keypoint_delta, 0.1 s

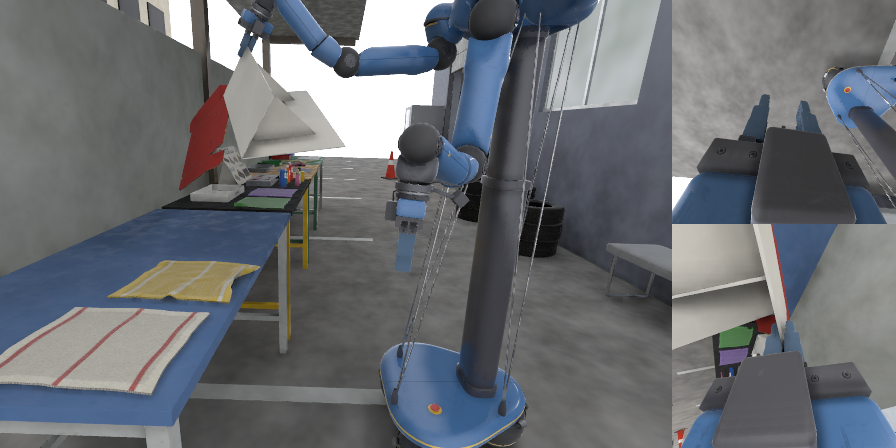R -311 -226 1283, -47 87 14, -79 -35 -51, 7. L 138 246 651, -7 99 -7, 21 9 97, 40. Base. Camera 1232, 1 26 97, 100 -3 0

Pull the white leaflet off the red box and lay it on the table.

R500497502497501483507504492 L500500500 B500500500
